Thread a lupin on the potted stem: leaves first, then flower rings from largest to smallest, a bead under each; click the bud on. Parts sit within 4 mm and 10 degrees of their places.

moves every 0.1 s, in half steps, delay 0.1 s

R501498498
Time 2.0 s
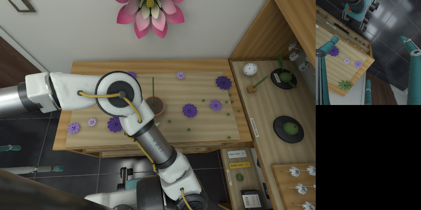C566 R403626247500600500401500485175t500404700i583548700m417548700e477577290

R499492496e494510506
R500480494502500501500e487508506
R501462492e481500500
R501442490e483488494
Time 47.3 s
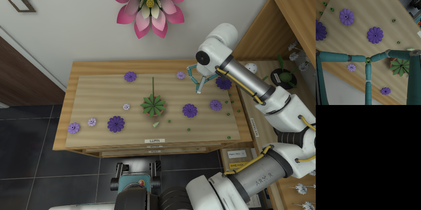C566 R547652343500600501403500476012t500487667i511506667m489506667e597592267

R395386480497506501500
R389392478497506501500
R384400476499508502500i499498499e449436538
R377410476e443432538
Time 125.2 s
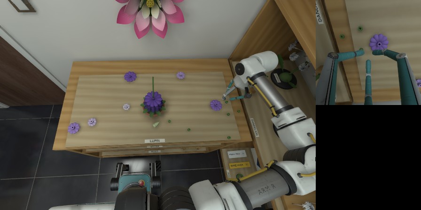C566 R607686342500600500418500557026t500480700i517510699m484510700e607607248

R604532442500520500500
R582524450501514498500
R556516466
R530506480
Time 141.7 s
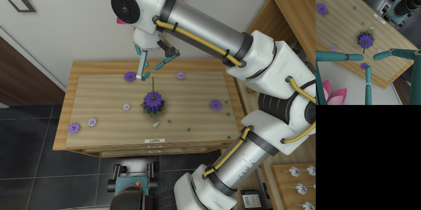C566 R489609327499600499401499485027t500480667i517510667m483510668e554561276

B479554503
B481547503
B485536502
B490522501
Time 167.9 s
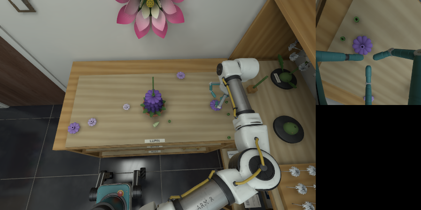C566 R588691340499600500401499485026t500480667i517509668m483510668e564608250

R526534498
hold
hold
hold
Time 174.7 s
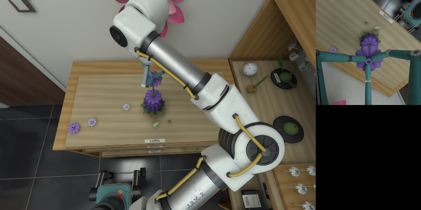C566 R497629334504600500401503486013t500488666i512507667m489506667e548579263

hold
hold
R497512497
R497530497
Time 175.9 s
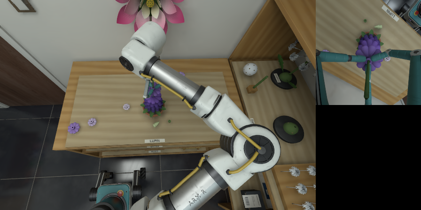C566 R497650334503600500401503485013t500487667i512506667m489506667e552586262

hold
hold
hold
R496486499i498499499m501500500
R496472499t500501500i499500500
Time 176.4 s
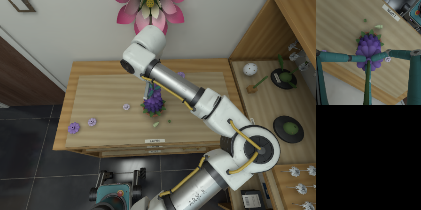C566 R497651334503600501401503485013t500487667i512506667m489506667e552587262

R496448499t500499500i501500500m499500500
R497428497t500498500i501500500m499501500
R499404497t500498500i502501500m498501500
R497388497t500497500i502501500m497502500e480458502
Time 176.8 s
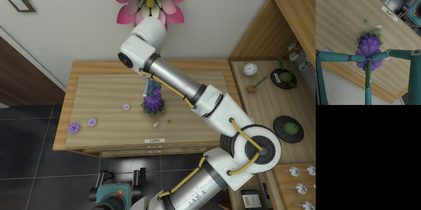C566 R497642334503600501401503485016t500485667i513507667m488507667e551584262

R499376497t500496500i504503500m495503500e476450502
R497370497t500496500e472446503
R497376497e470446501
R497390497e468440496
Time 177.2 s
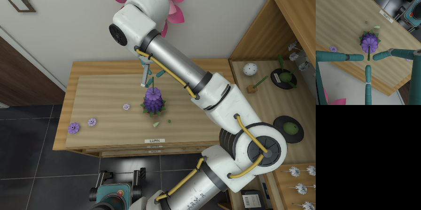C566 R497622334503600501401503485026t500481667i517510667m483509667e547576262

R499410497e470438490
R499430497e473442487
R499456496
R499478497
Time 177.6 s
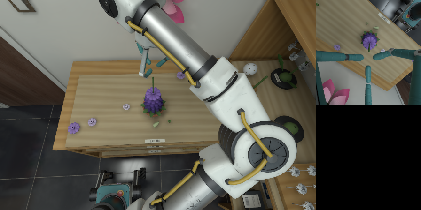C566 R497610334503600501401503485026t500480667i517510667m483510667e542566260

hold
hold
R497496497
hold
hold
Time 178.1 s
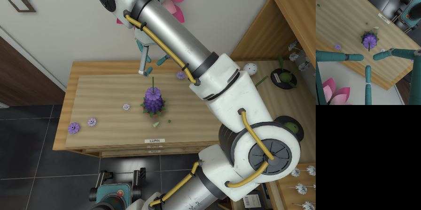C566 R497609334503600501401503485026t500480667i517510667m483510667e542565260

Rt500499501i501500501m499501501
Rt500490511i507504510m493505510
Rt500467526i527516526m473516526
Rt500442530i550529530m450529530
Rt500442520i556532520m444532520
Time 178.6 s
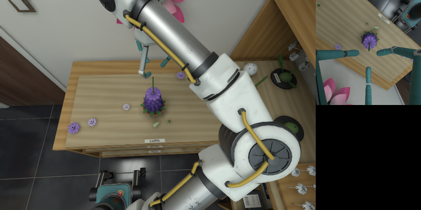C566 R497609334503600501401503485092t500446694i545526694m455526693e542565260

Rt500464507
Rt500483500i517510500m483510500
Rt500492499
hold
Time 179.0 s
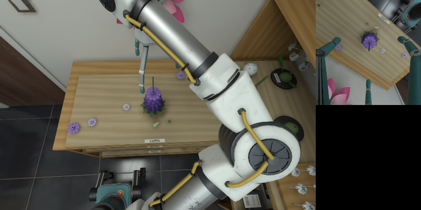C566 R497609334503600501401503485175t500407700i583548700m417548700e542565260

R499498496500502500500t500502500i497499500m503498500
R511504487500506500500t500510500i492496500m507495500
R526514473500510500500t500511500i490494500m510494500
R546534456500516500500t500511499i491495499m509495499
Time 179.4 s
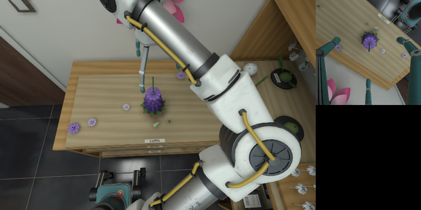C566 R499610333503600500401503487162t500413700i576544700m424544700e544566259

R561556443500522500500t500511499i491495499m509495499
R567582438502528501500t500511500i491495500m509495500e577562435
R567602440501532503500t500513500i490494500m511494500
R556620445499532502500t500513500i490494500m511494500
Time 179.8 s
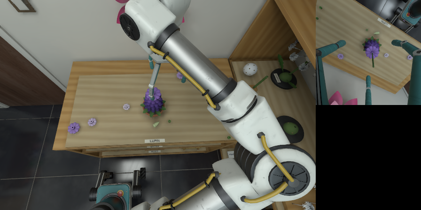C566 R509622324503600501400503501135t500428699i564537700m436537700e555575249

R547630455499534502500t500512500i490494500m510494500
R537638464499534502500t500513500i490494500m510494500
R529642470499534502500t500513500i490494500m511494500e541576459
R523644474499534502500t500512500i490494500m510494500
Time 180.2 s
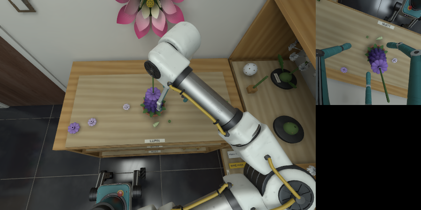C566 R517644318502600500402502520103t500445699i552530700m449530699e564588242

R518646479502534501500t500512500i490494500m511494500
R512648483502534501500t500512500i490494500m510494500
R509646486501534503500t500512500i490494500m510494500
R506640489499532502500t500512500i490494500m510494500
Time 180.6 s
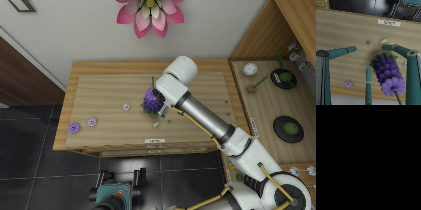C566 R519665315501600500407501536077t500458699i541524699m460523699e567596238

R504630493499530502500t500512500i490494500m510494500
R502608494502522501500t500512500i490494500m510494500
R499582496502514501500t500512500i489494500m510494500
R499548497502508501500t500505500i489494500m510494500
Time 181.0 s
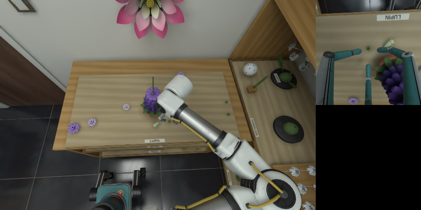C566 R520687314500600500414500551044t500476699i527515700m474515699e569605237

Rt500505500i490494500m509495500
Rt500504499i496498499m504498499
Rt500510498i493496497m508496497
Rt500500501i499499500m501500500
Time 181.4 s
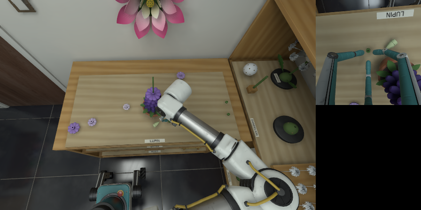C566 R520690314500600500415500552025t500483698i517510698m483510698e569605237

Rt500502499i494497499m505497499
R499504497t500496501i503501502m497501502
R499516497i501501501m499500501
R499534497t500497501
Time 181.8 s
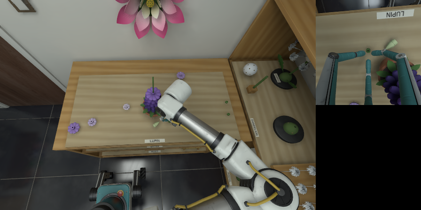C566 R520691314500600500415500552022t500483699i515509699m485509699e569606237

R499548497
R498552499
R499548497
R498534499
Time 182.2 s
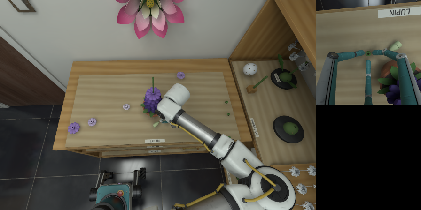C566 R520699314500600500415500552026t500481699i517510699m483509699e569607238

hold
hold
R497502497
hold
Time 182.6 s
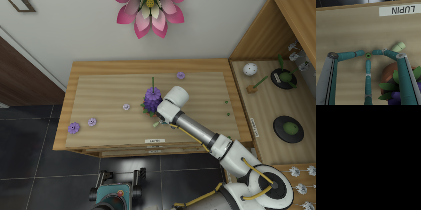C566 R520701314500600500415500552025t500481699i517509699m484509699e569608239

hold
Rt500504500i496498500m504498500
hold
Rt500505500
Rt500504500i496498500m504498500
Rt500504500i496498500m504498500
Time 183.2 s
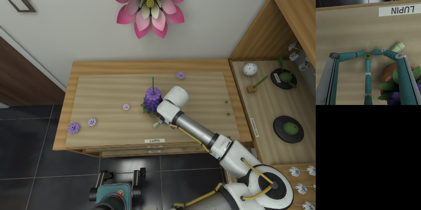C566 R520701314500600500415500552018t500485699i515508699m488507699e569608239

Rt500505500i496498500m504498500
Rt500505500i496498500m504498500
Rt500505500i496498500m504498500
Rt500503499i497498499m503498499
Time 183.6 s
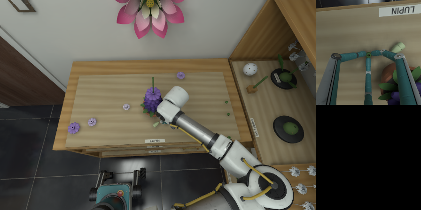C566 R520701314500600500415500552013t500487700i513508700m491505700e569608239

Rt500504498i495497498m504498498
R499496497
R499480497
R499454497500496500500t500503499
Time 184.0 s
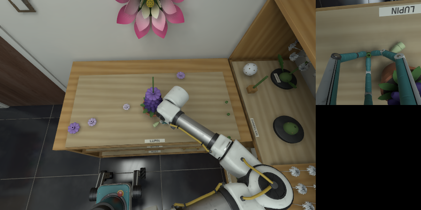C566 R520701314500600500415500552012t500488699i513507699m491506699e569608239

R496422499500492500500
R496392499500486500500
R494370498500480500500
R494356498500474500500
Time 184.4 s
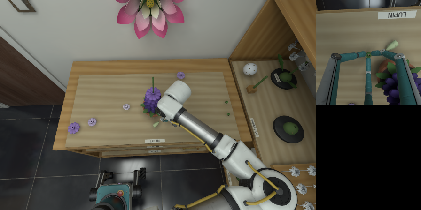C566 R520687314500600500412500547012t500488699i513507699m491506699e569606237

R494350498500472500500
R494348498498472499500
R492348497498472499500
R490346499499470497500e485450518
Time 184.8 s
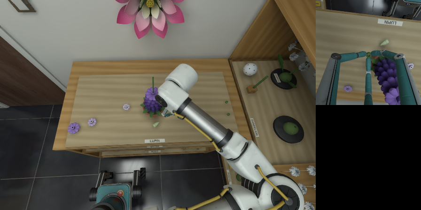C566 R519663314500600500405500533012t500488699i513507699m491506699e569601237

R488346498501470498500e484444516
R481348500500470500500
R470350501500472500500
R455356502500472500500m503496498
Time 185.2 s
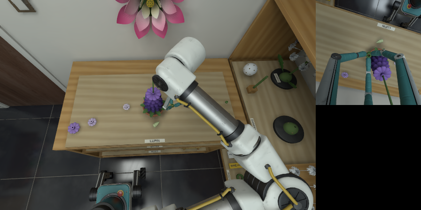C566 R517638315500600500401500516012t500488699i513507699m491506699e565591241

R439362505498472499500
R422372506498470499500e451424547
R406382509500470500500e443422550
R394398509500472500500m504498499e437422550
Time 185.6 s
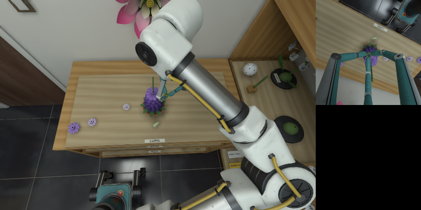C566 R506618316500600500400500500012t500487699i512507699m491504699e558579248

R387416511500474500500e437434550
R396436509500478500500e440444545
R411456508500484500500
R437472504
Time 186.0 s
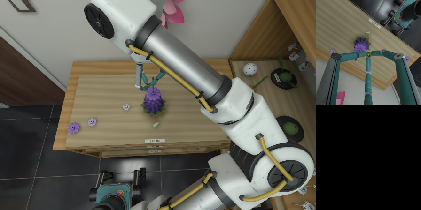C566 R490606318500600500401500487012t500487699i512507699m491505699e547568256

R464486501
hold
hold
hold
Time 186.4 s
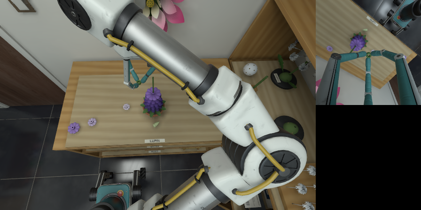C566 R485604318500600500401500486012t500487699i512507699m491505699e544566258

B501500500
B508495500
B519485500
B530475500
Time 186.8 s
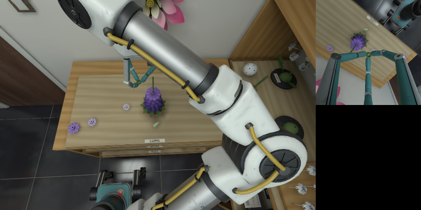C566 R486604321501600500401501486012t500487699i512507699m491505699e547566261

B534471500
R511500499 B530475500
B519485500
hold
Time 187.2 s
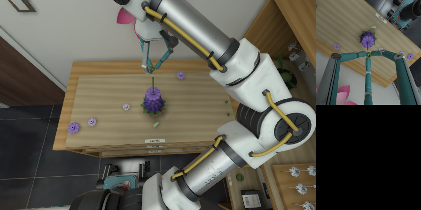C566 R500605335499600499401499486012t500487699i512507699m491505699e557567273

hold
hold
hold
hold
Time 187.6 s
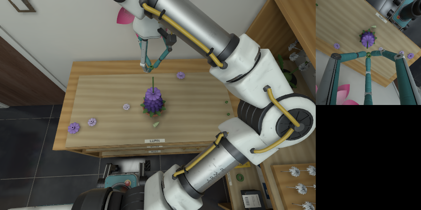C566 R495604334501600500401501485012t500487699i512507699m491505699e554566274

hold
hold
hold
R497498497500498500500
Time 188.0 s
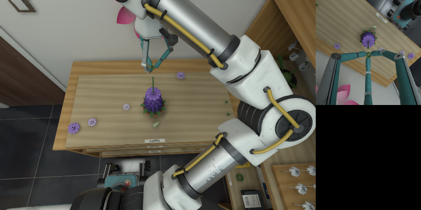C566 R497604334500600500401500486012t500487699i512507699m491505699e556566274

hold
hold
hold
hold
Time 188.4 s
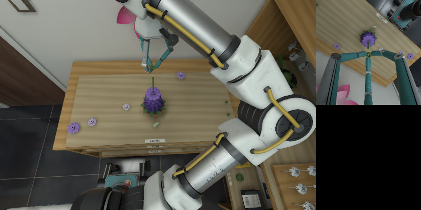C566 R497604334500600500401500485012t500487699i512507699m491505699e556566274

R499506497i497496499m505499499
R499516497
R499524497
R499526497i495498498m503497498
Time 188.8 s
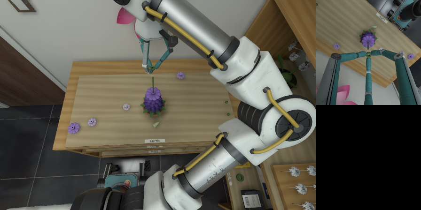C566 R497607334500600500401500485012t500487699i514506700m492506699e557568274

R499518497
hold
hold
hold
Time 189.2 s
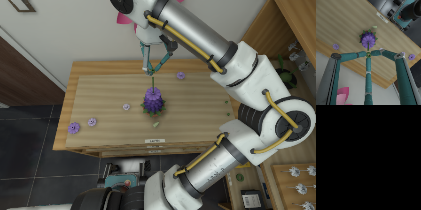C566 R497609334500600500401500485012t500487699i513507699m491505699e557569274

hold
hold
Ri495499498m503496499
R499498497
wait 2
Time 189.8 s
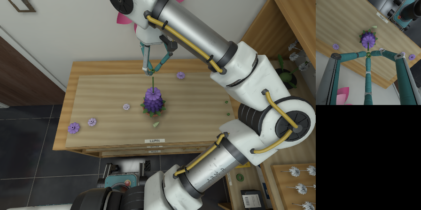C566 R497609334500600500401500485012t500487699i512508699m490505699e558569274

R499514497i497497499
R498532499
R498546499
R498546499
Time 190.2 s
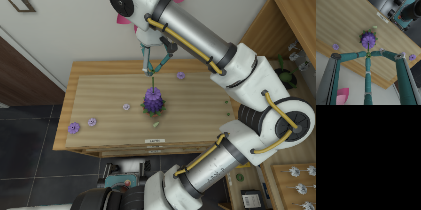C566 R497612334500600500401500485012t500487699i512508699m490504699e559571274

R499538497i497497499m505498498
R499532497e513514494
R497538497
R497552497
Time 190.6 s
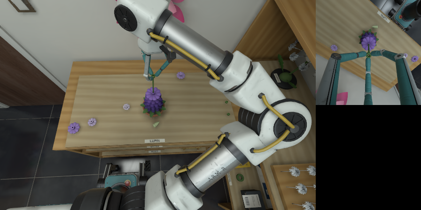C566 R497618334500600500401500485012t500487699i513507699m491505699e560573274

R497576497
R498598499
R498612499e523548499
R499612497e522544497
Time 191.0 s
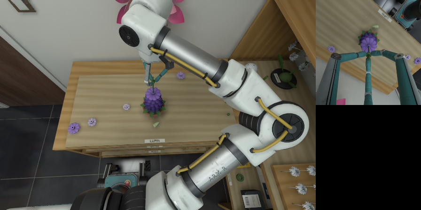C566 R497632334500600500401500485012t500487699i513507699m491505699e563579274

R499594497e517540499
R499574497e515534499
R499544497
hold
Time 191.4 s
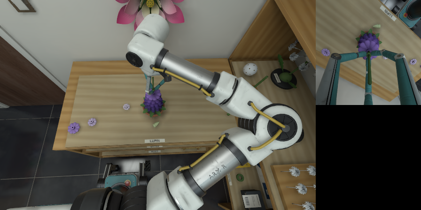C566 R497647334500600499401500485012t500487699i513507699m491505699e565584274

hold
hold
hold
hold
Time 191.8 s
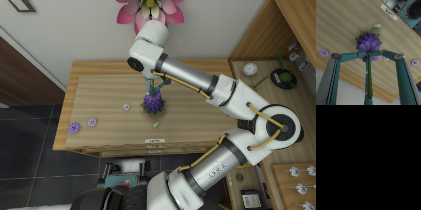C566 R497649334500600500401500485012t500487699i513507699m491505699e566585274

R497484497t500501500i498499500m501498500
R499466497t500501500i500500501m501500500
R499436497t500499500i501500500m499501500
R499408497t500498500i501501500m499501500
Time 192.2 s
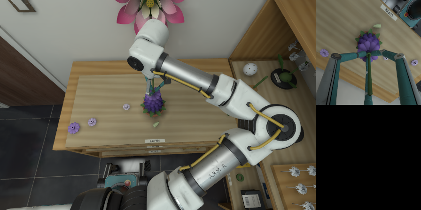C566 R497646334500600500401500485014t500487699i514508700m491506699e565584274

R496380499t500497500i502501499m498501500e483454494
R496362499t500497500i503501500m497501500
R497358497t500495500i503502500m494503500
R497366497
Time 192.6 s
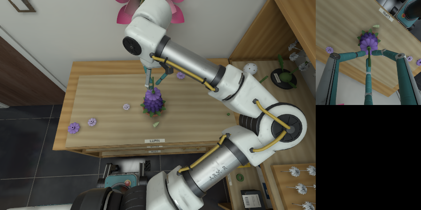C566 R497628334500600500401500485019t500484699i516509699m488507699e562575274

R497390497m496502500
R497418497e481468500
R497450497
hold
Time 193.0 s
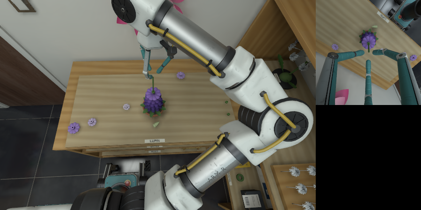C566 R497611334500600500401500485026t500480699i517510700m483510699e558569274

hold
hold
hold
Rt500496501i503502501m496502501
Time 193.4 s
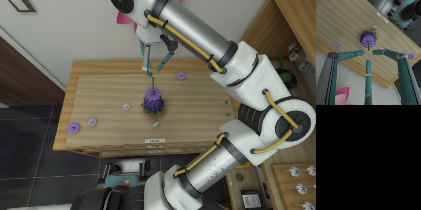C566 R497609334500600500401500485027t500480699i517510700m483510699e557569274

Rt500478505i519511505m480511505
Rt500454505i543524505m457525505
Rt500436500i556532500m449530501
Rt500451496i547527495m453527495
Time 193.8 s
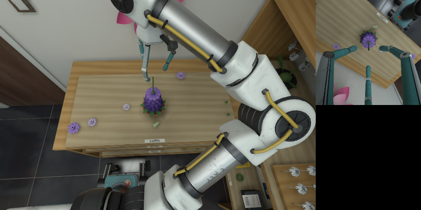C566 R497609334500600500401500485118t500434705i557533705m444532705e557569274

Rt500470494
Rt500489497
hold
hold
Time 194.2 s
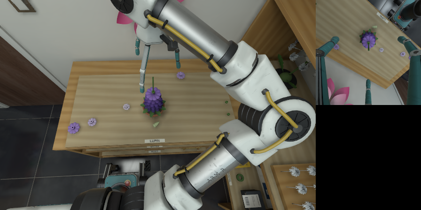C566 R497609334500600500401500485175t500404699i583548700m417548700e557569274

R479500493t500507500i495498500m505498500
R458504486t500512500i491495500m510495500
R425508479t500512500i491495500m510494500
R399514473t500511500i491495500m509494500e468478521
R379522466t500512500i491495500m509494500e458472526
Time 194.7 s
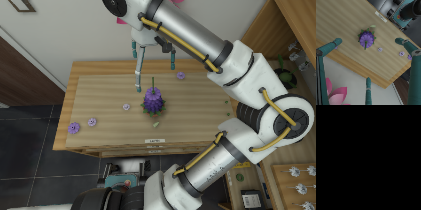C566 R490610332500600500401500485156t500416700i574543700m427542700e554567276

R367528462t500511500i491495500m509495500
R362536460t500511500i491495500m509495500
R361542462t500511500i491495500m510495500e435476542
R363548462t500511500i491495500m510495500e431478542
